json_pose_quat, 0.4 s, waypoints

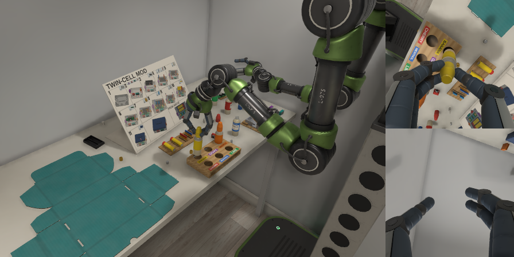R 667 -286 1000, 99 3 -10, -7 93 -36, 50, tips 0 -34 145, 12 33 146, -12 33 147. L 416 269 970, 0 0 -100, 87 50 0, 11, tips 0 13 144, 12 -16 146, -12 -14 146. Base. Camera -121 891 1545, 55 -61 -57, -73 -69 3
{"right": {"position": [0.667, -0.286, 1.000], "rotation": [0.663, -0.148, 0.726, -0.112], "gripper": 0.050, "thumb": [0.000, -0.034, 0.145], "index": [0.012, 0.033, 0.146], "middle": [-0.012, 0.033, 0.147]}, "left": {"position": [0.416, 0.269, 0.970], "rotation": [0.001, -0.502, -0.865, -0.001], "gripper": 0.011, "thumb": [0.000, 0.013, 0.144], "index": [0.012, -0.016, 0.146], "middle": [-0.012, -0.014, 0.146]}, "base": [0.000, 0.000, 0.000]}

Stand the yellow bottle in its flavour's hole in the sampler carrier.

{"right": {"position": [0.667, -0.285, 1.000], "rotation": [0.662, -0.144, 0.727, -0.111], "gripper": 0.049, "thumb": [0.000, -0.033, 0.145], "middle": [-0.012, 0.034, 0.147]}, "left": {"position": [0.415, 0.266, 0.956], "rotation": [0.009, -0.502, -0.865, 0.000], "gripper": 0.001, "thumb": [0.000, -0.004, 0.136], "index": [0.012, 0.002, 0.139], "middle": [-0.012, -0.001, 0.141]}, "base": [0.000, -0.001, 0.000]}
